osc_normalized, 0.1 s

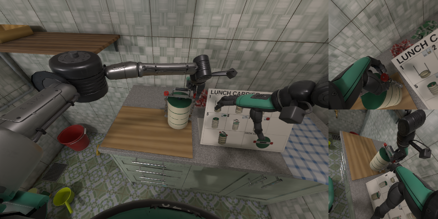R 376 -198 1182, 0 0 -100, 73 68 0, 96, tips 15 -33 109, 21 126 110, 3 127 111, -13 127 108, -30 122 87. L 565 -80 1143, 4 -5 -100, -100 -1 -4, 29, tips 15 -25 124, 24 -69 125, 6 -69 125, -10 -40 66, -22 -39 59. Base. Head 8 45. Camera 81 12 1508, 70 10 -71, 14 -99 0

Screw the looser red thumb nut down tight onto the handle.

[0.000, 0.000, 0.000, 0.000, 0.000, 0.000, -1.00, 0.000, 0.000, 0.000, 0.000, 0.000, 0.000, 0.000, 0.000, 0.000, 0.000, 0.000, 0.000, 0.000, 0.000, 0.000, 0.004, 0.003, 0.004, 0.001, -0.001, 0.194, 0.39, 0.000, 0.000, 0.000, 0.000, 0.000, 0.000, 0.000, 0.000, 0.000, 0.000, 0.000, 0.000, 0.000, 0.000, 0.000, 0.000, 0.000, 0.000, 0.000, 0.000]
